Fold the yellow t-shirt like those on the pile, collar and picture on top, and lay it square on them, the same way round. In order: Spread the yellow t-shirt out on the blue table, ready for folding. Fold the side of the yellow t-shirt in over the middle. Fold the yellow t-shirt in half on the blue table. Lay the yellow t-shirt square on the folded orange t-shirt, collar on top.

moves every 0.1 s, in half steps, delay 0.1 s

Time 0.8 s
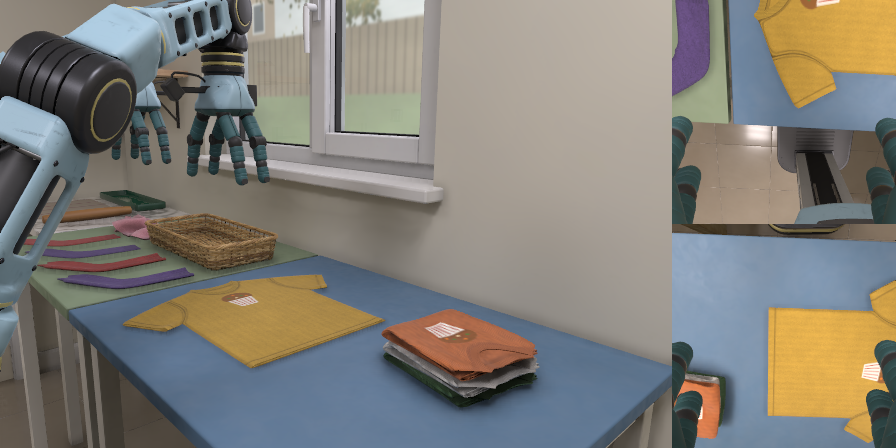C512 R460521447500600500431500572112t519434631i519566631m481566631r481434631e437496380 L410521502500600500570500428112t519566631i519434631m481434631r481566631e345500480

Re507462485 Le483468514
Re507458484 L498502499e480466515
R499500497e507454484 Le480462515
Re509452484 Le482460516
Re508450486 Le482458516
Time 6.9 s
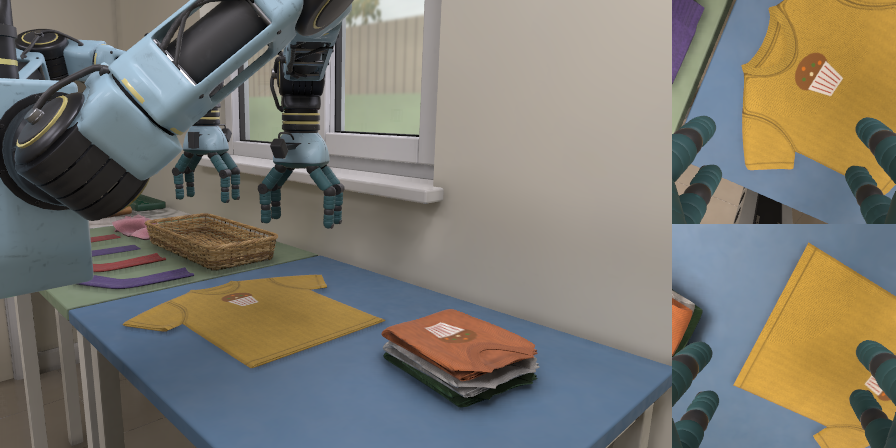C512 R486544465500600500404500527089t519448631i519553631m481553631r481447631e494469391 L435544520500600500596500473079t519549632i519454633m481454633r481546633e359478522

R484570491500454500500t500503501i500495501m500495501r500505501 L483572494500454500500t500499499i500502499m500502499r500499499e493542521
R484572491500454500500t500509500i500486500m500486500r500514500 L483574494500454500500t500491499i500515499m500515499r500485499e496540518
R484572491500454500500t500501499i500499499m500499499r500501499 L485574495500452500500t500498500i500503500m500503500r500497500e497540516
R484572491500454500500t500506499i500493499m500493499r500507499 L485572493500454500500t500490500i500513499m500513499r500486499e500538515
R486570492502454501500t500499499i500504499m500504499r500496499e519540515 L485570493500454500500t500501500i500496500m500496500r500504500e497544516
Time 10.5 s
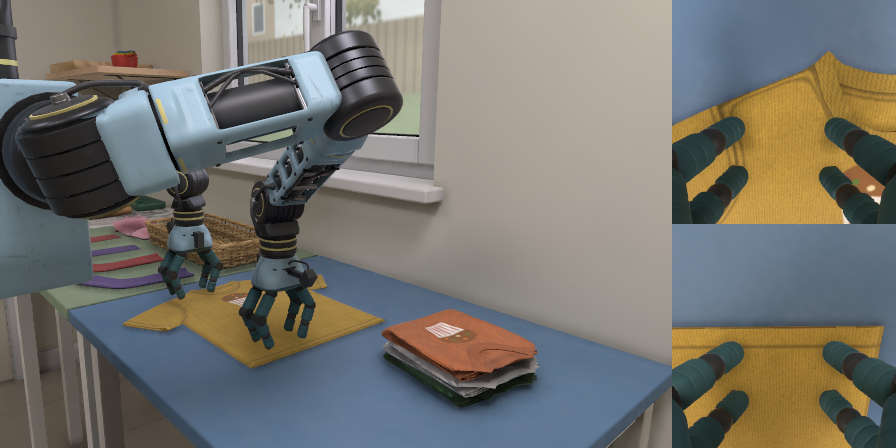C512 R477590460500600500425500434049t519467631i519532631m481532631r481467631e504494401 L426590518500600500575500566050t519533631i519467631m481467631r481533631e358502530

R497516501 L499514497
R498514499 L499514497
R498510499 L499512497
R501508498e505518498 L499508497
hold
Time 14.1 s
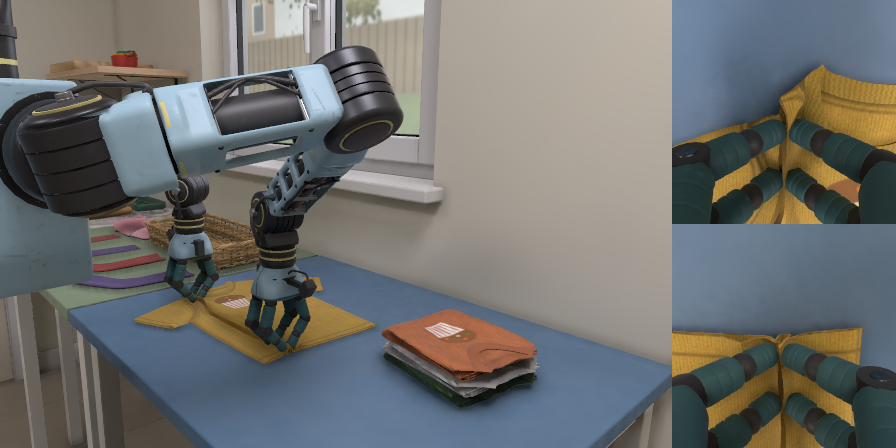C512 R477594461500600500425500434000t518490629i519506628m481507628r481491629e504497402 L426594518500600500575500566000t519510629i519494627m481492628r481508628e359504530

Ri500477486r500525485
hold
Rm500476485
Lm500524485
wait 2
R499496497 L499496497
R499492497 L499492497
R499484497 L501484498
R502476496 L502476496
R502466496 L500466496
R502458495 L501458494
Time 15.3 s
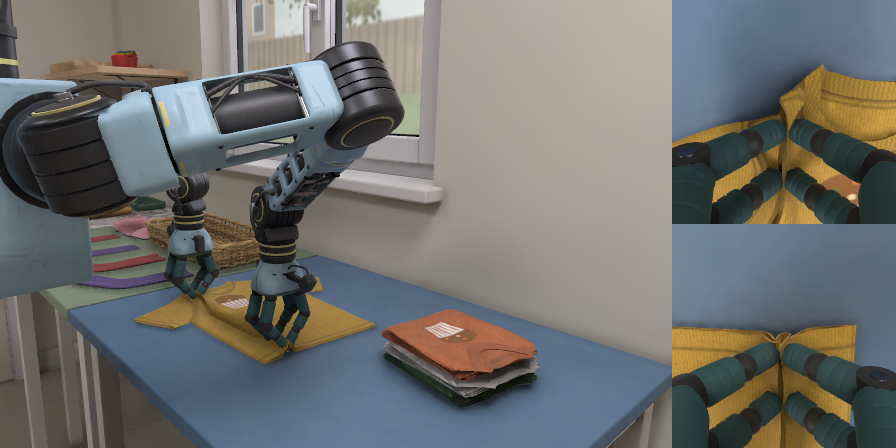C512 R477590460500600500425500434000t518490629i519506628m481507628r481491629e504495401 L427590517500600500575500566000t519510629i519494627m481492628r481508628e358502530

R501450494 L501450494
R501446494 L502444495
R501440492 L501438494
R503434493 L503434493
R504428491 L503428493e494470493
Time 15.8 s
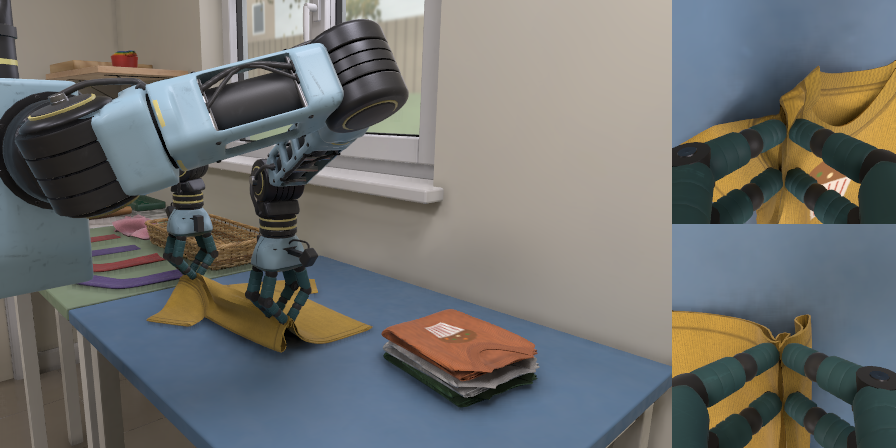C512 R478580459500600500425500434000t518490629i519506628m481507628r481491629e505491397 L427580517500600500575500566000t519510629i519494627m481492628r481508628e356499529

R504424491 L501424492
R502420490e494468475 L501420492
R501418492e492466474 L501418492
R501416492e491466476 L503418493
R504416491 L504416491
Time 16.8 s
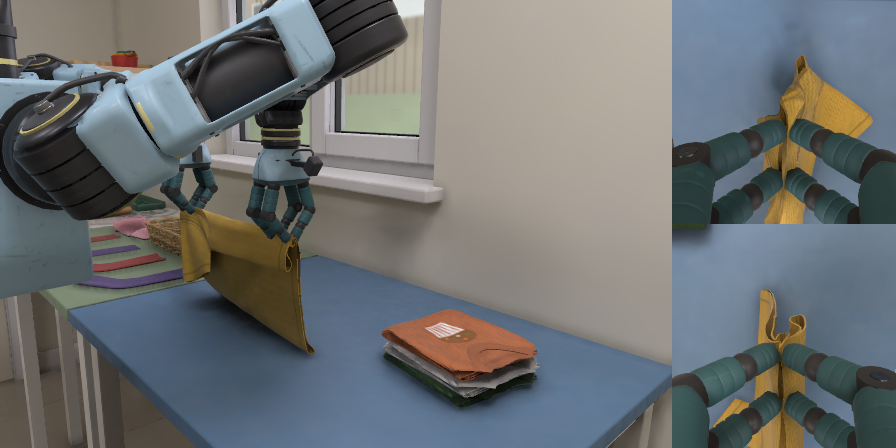C512 R479543456500600500425500434000t518490629i519506628m481507628r481491629e502478383 L428543514500600500575500566000t519510629i519494627m481492628r481508628e352487526

R504420491 L503420493
R503424493 L503424493
R501428492 L501428492e508472488
R501434492 L501432492e508470486
R501438492 L501438492
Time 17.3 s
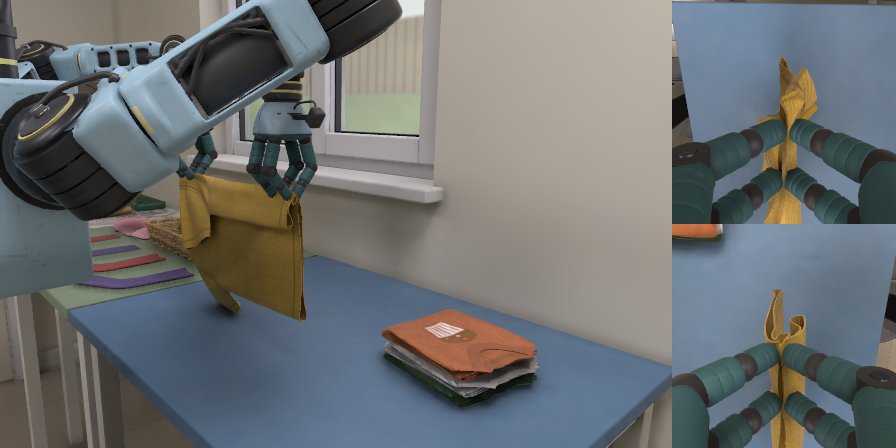C512 R480529455500600500425500434000t518490629i519506628m481507628r481491629e500475381 L429529513500600500575500566000t519510629i519494627m481492628r481508628e353482524

R501444494e486480496 L501444494
R501450494 L501450494
R500458496 L500458496
R500466496 L500466496
R502476496 L499474497
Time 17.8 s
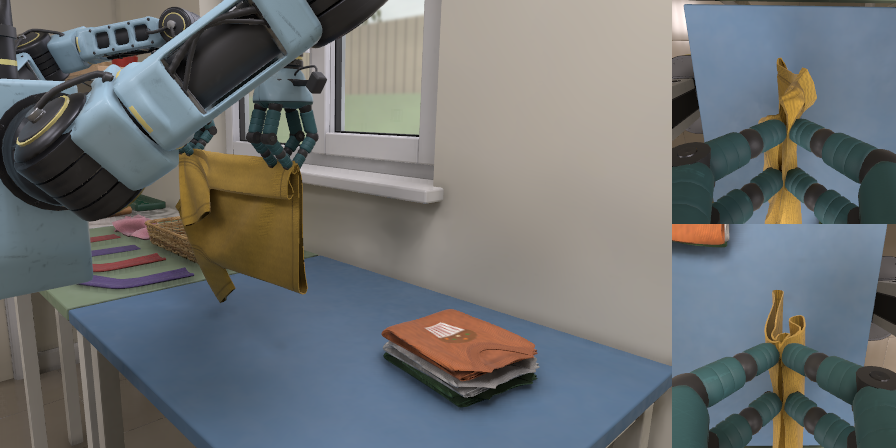C512 R481517454500600500425500434000t518490629i519506628m481507628r481491629e497471380 L430517512500600500575500566000t519510629i519494627m481492628r481508628e355477521

R502482496 L499482497
hold
hold
hold
hold
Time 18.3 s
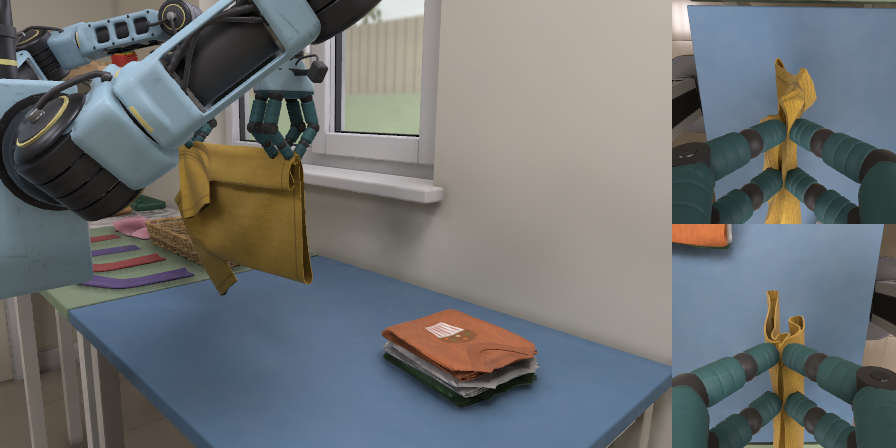C512 R481515454500600500425500434000t518490629i519506628m481507628r481491629e497470379 L430515511500600500575500566000t519510629i519494627m481492628r481508628e355477521

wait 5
Lt500483492
hold
Lr500475485
Lt500483491i500523486m500525485
hold
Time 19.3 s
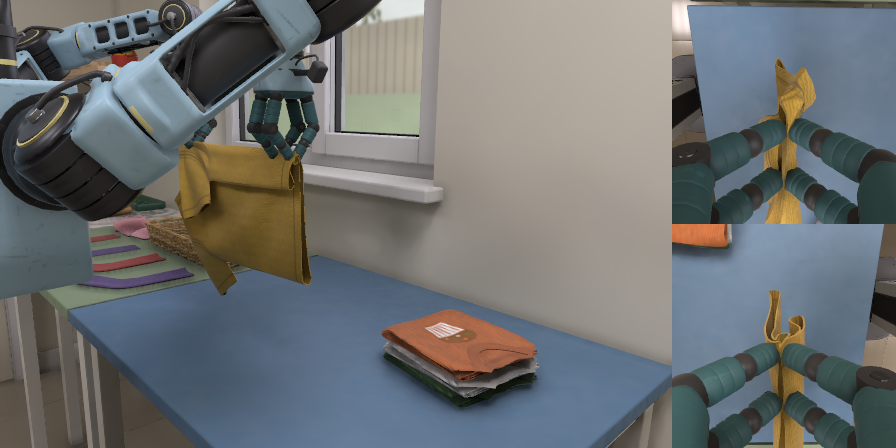C512 R481515454500600500425500434000t518490629i519506628m481507628r481491629e497470379 L430515511500600500575500566000t519510629i519494627m481492628r481508628e355477521

R500500500 L502500501
R503502503 L505502502
R509506509 L510506507
R517510512 L514510513
R521516516 L519516517
R524522520501500498500 L523520521
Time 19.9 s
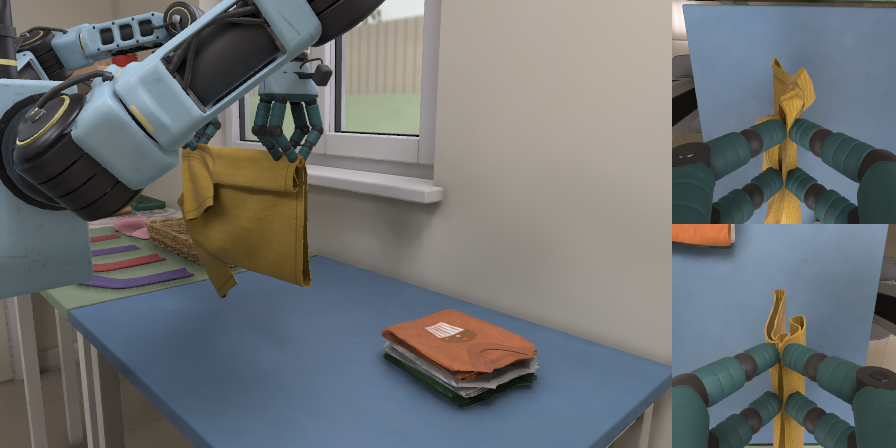C512 R483517456499600500425499434000t518490629i519506628m481507628r481491629e497471381 L432517514500600499575501566000t519510629i519494627m481492628r481508628e358477521

R527526523 L527526523503500499500
R530530526 L530530526
R532534527 L533534528
R535538529 L534538531
R536542532503500497500 L536542532502500496500
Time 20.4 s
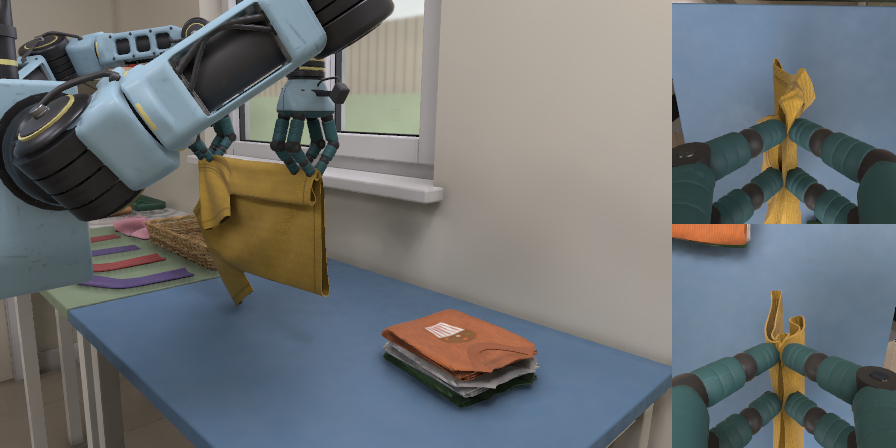C512 R489523461500600500425500434000t518490629i519506628m481507628r481491629e498473385 L438523519500600500575500566000t519510629i519494627m481492628r481508628e362479522

R538544532 L536544532
R538546532 L536546532503500497500
R538548532503500497500 L537548534503500497500
R540550533504500495500e502518529 L539552535504500495500e534514502
R540554533505500494500 L539554535504500495500
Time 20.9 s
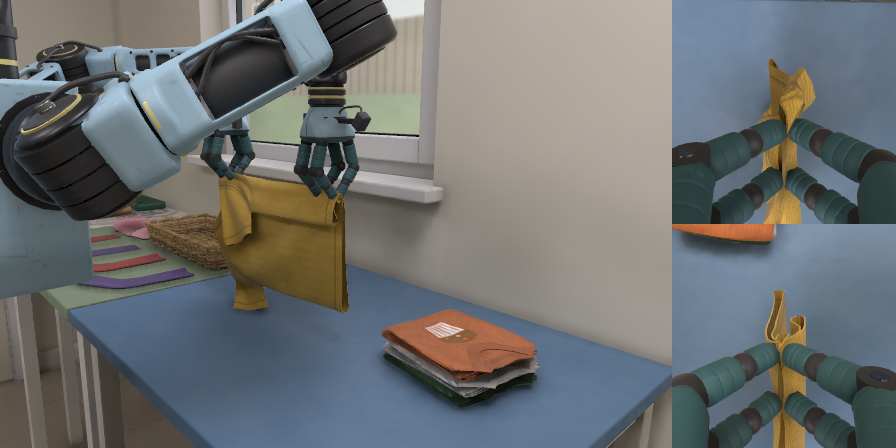C512 R498533469501600501425502434000t518490629i519506628m481507628r481491629e500478391 L447533526501600501575498566000t519510629i519494627m481493628r481508628e369482523

R540554533505500494500 L540554533505500494500
R537554534505500494500 L537554534505500494500
R537556534505500494500 L538554532506500492500
R538556532507500494500 L537556534508500492500
R538556532508500492500 L538556532508500492500
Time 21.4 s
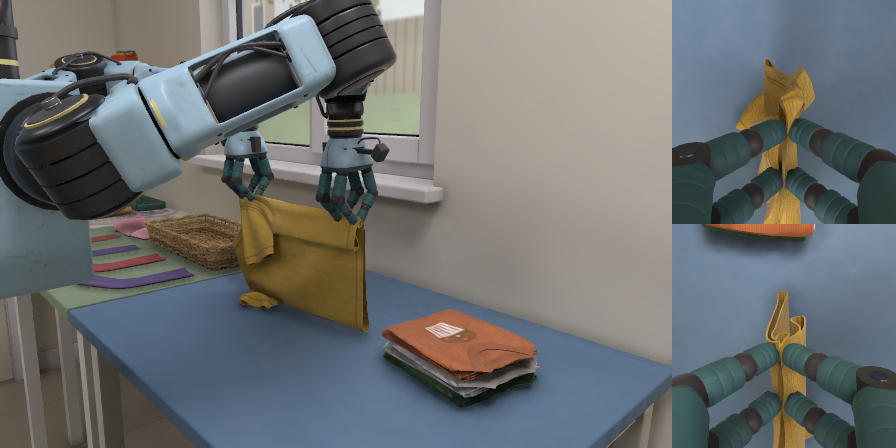C512 R507546477505600504426507434000t518490629i519506628m481507628r481491629e501484398 L456546535505600505575493566000t519510629i519494627m481493628r481508628e377488524

R537556530508500492500 L536556532508500492500
R534554531508500492500 L534554531508500492500
R534552531509500491500 L533552530509500491500
R533550530509502491500 L533550530509500491500
R532550527509500491500 L532550527509500491500
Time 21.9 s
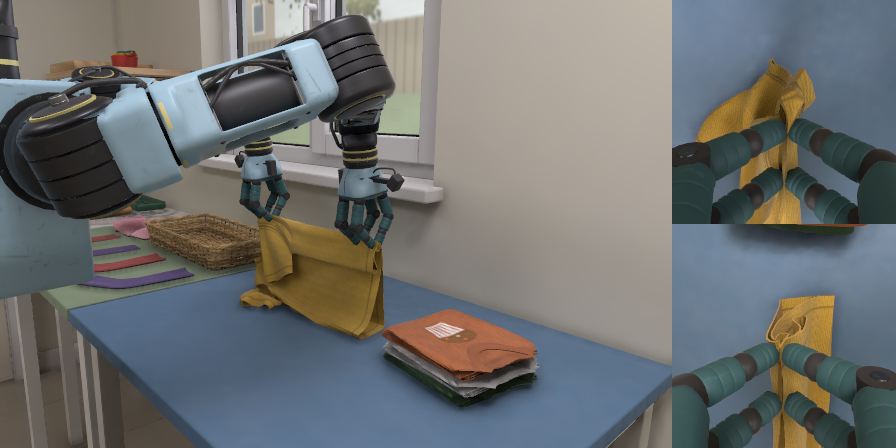C512 R515558485511599509426514434000t518490629i519506628m481507628r481491629e501490404 L464558542510599510574486566000t519510629i519494627m481493628r481508629e383494524

R531548525508500492500 L530548526507500490500
R529544524508500492500m500476485 L529544524507500490500
R525540522508500492500 L525540522508500492500
R523538521509500491500 L523538521508500492500
R520534518 L520534518508500492500
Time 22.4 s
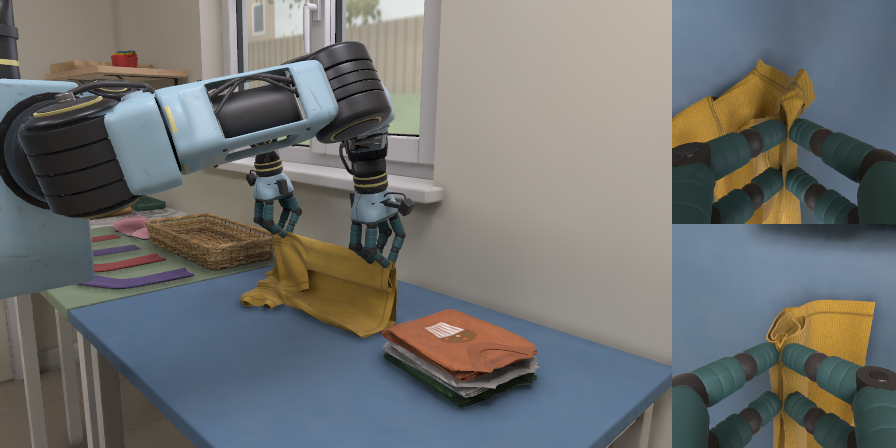C512 R522568490516598514427521435000t518490629i519506628m481507628r481491629e501496408 L471568548516598514573479565000t519510629i519494627m481493628r481508629e388500523

R519532515506500492500 L519530515506500492500
R517526512505500494500 L516524514505500494500
R513522510505500494500 L512522512504500495500
R509514509 L509516509504500495500
R506510505503500497500 L506510505
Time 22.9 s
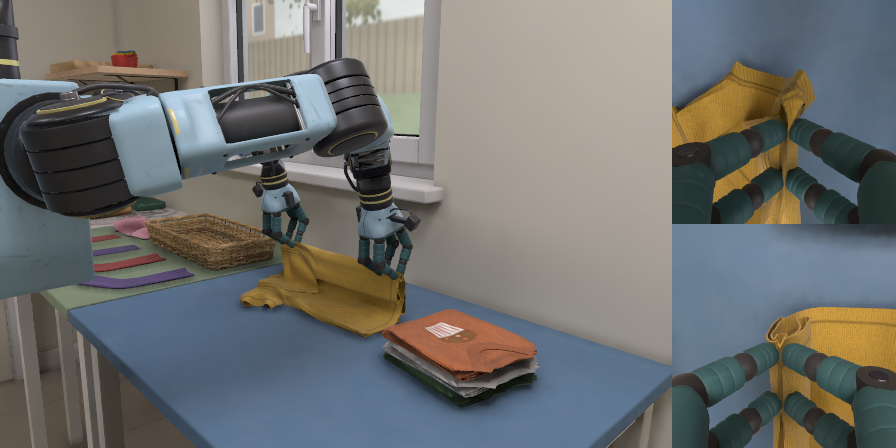C512 R526573494520596518428526436000t518490629i519506628m481507628r481491629e500500411 L475573551520596517572474564000t519510629i519494627m481493628r481508629e391503522

hold
L500502500
hold
hold
hold
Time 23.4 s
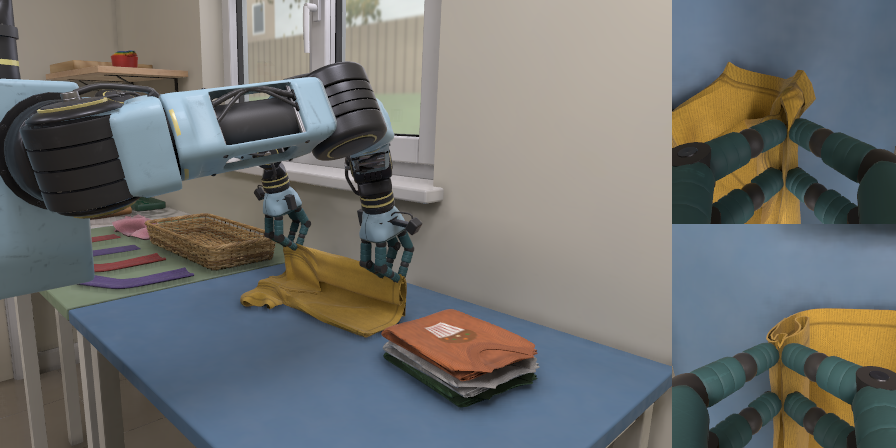C512 R526574494520596518428527436000t518490629i519506628m481507628r481491629e500500411 L475574552521596518572473564000t519510629i519494627m481493628r481508629e391504522

R498498499
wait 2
R497500497 L497500497
R496502494501500498500 L494500495503500499500
R492506492504500495500 L491504491504500495500
R490508489505500494500 L487506490505500494500
R484510486506500492500 L482512486505500494500
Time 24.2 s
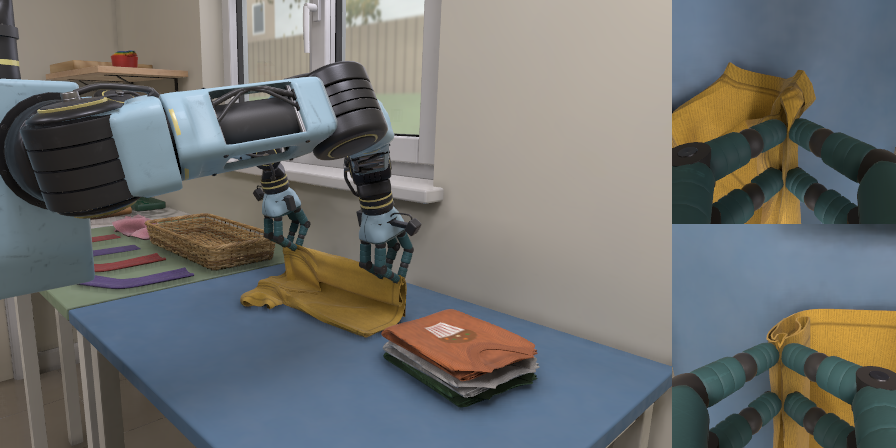C512 R526575494521596519428529436000t518489629i519506628m481507628r481491629e501500410 L475575551522596519572471563000t519510629i519494627m481493628r481508629e390504522

R481512483508500492500e505484485 L480514482508500492500
R479516479509500491500e506484483 L477516479509500491500
R476518476509500489500e510492478 L475516478509500489500e467486509
R472520474509500489500e511500474 L471518476510500487500
R470520474511500490500e512506477 L468520473510500487500r500474484
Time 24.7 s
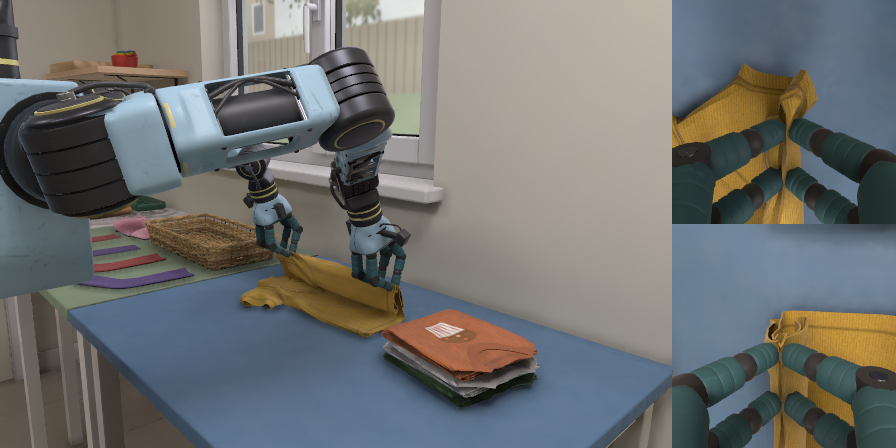C512 R523578491528593524431537438000t518489629i519506628m481507628r481490629e502497406 L471578548528593525570463561000t519510629i519494627m481493628r481508629e384501525

R468520473510500491500e514512473 L467520470509500489500
R467518472509500491500e515518472 L466520469508500492500e469506510
R466518469 L465518467505500494500e466516511
R466516469504500495500 L465518467e469518510
R466516469503500497500 L464514468503500497500
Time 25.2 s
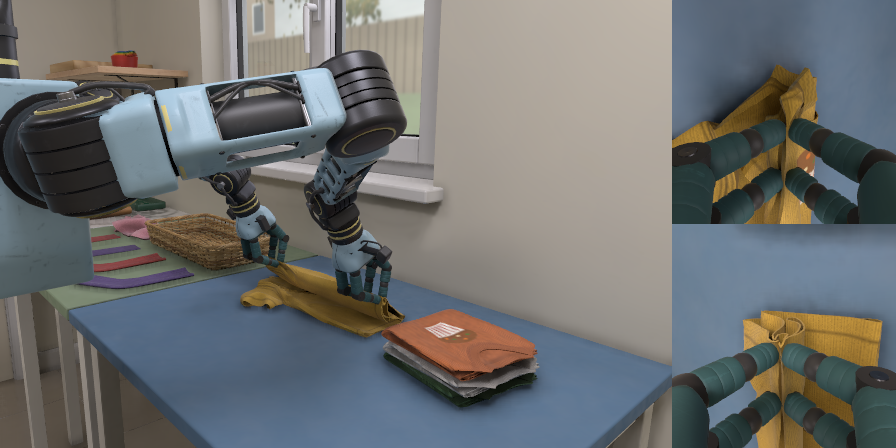C512 R516583484535589531434546441000t518489629i519506628m481507628r481490629e505499399 L464583542535589531566453559000t519510629i519494627m481493628r481508629e374501528

R466514469503500497500t500518491 L463514466
R464514468 L463514466501500498500
R465514467501500498500 L463514466501500498500
R465512467r500526484e507514485 L462512468501500498500
R466512469501500498500e509520480 L465512467
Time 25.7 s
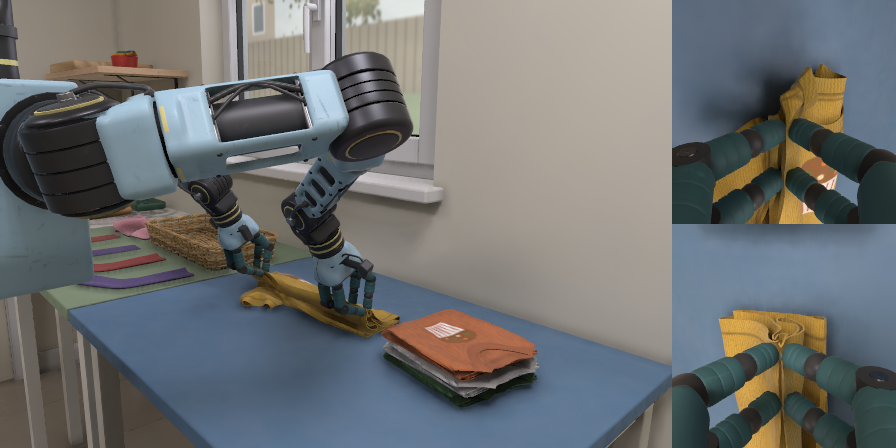C512 R508586478536587532435549442000t518490629i519506628m481507628r481490629e507500396 L456586535536587532565451558000t519510629i519494627m481493628r481508629e368503529

R466510469e508520482 L465510467501500498500
R467510470 L466510469e472524505
R469508471 L467508472
R470508474 L468508473
R472506474 L470508474
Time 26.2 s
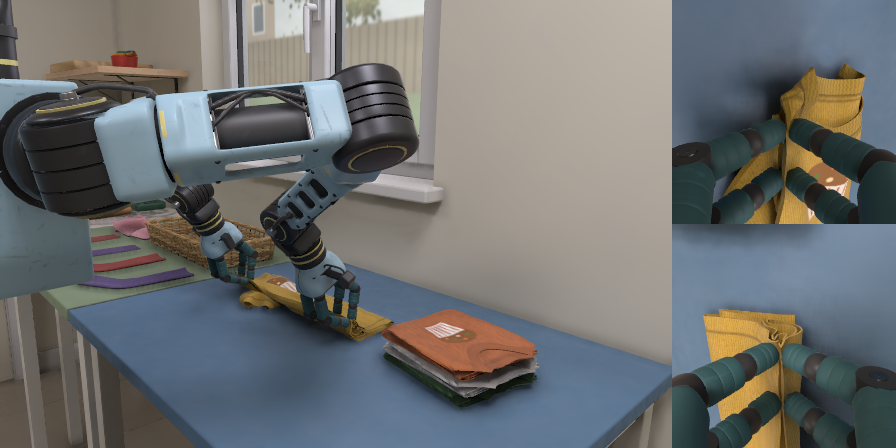C512 R501588472537587533435549442000t518490629i519506628m481507628r481490629e508502393 L449588529537587533565450558000t519510629i519494627m481493628r481508629e362506530

R475506478 L474506475
R477506479 L477504477
R480504482501500498500 L479504479
R483504484 L481504485
R484502486 L484504486
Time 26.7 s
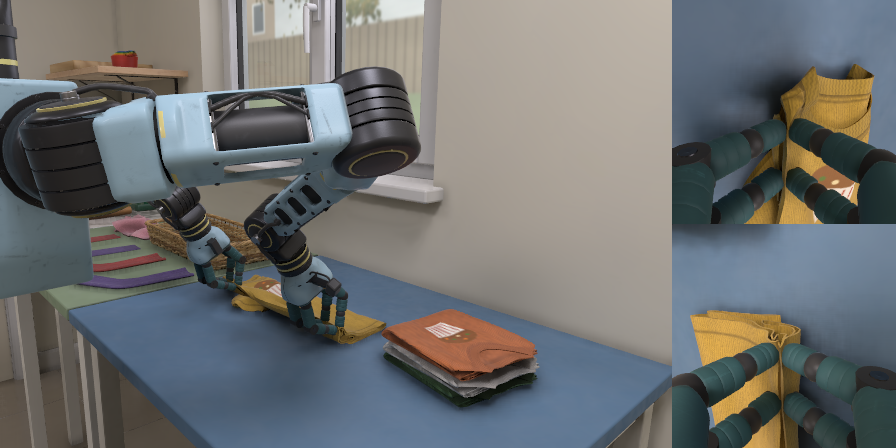C512 R497589468537587533435550442000t518490629i519506628m481507628r481490629e508503392 L444589524537587533565450558000t519510629i519494627m481493628r481508629e359507530

R490502489 L489502491
R492500492 L492500492
hold
R497500497
hold
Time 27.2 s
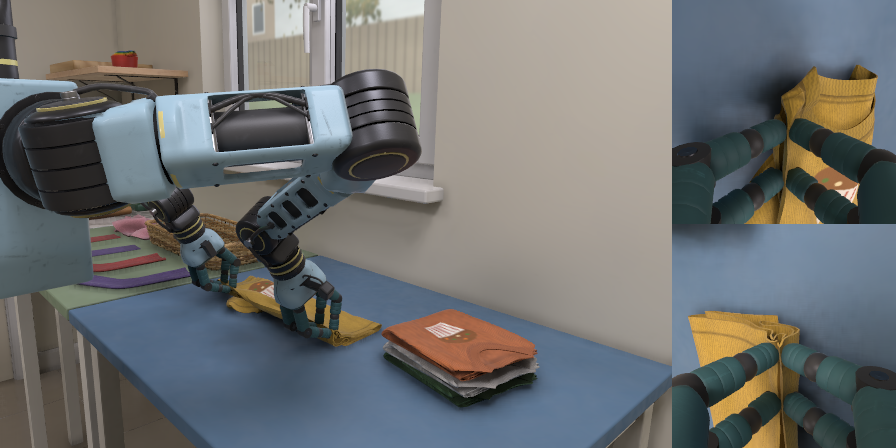C512 R495590466538587533435550442000t518490629i519506628m481507628r481490629e508504391 L442590522537587533565451558000t519510629i519494627m481493628r481508629e358508530

hold
L498498499503500499500
hold
hold
L499500497500500500500
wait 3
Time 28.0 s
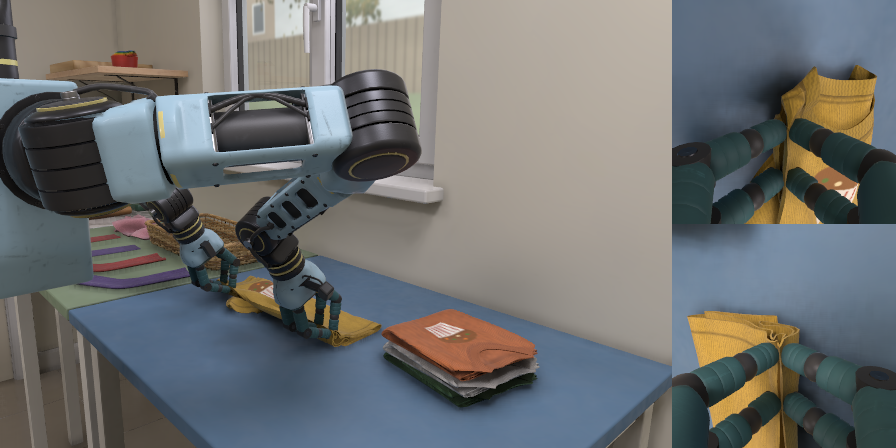C512 R495590466538587533435550442000t518490629i519506628m481507628r481490629e508504391 L442590522537587533565450557000t519510629i519494627m481493628r481508629e358508530

hold
L498498499
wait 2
R502496501 L500496500
R505492504 L504492502
R509486509 L508486506
R515480511 L515480511
R519474515 L519474517e512482499
R522468519 L522468519
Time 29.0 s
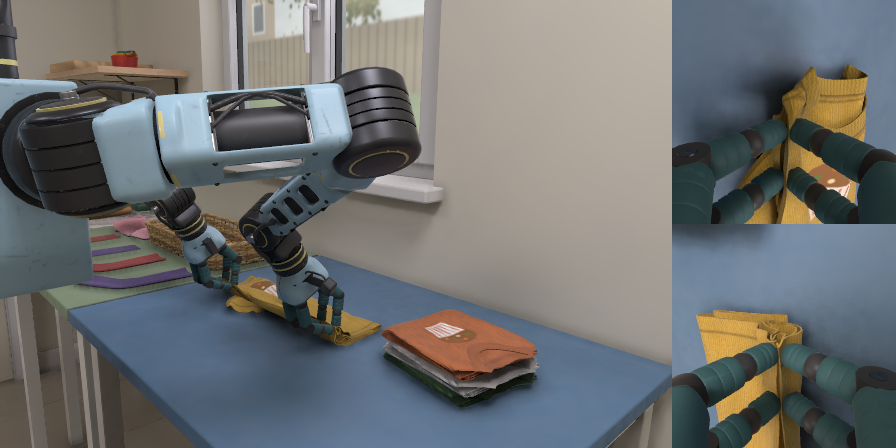C512 R496588468537587533435550442000t518490629i519506628m481507628r481490629e508502391 L444587524537587533565450557000t519510629i519494627m481493628r481508629e359506530

R526462520 L525462522
R525458522e495474502 L525458522
R527454523 L525454522
R525450522 L525452522
R523448521 L524446520
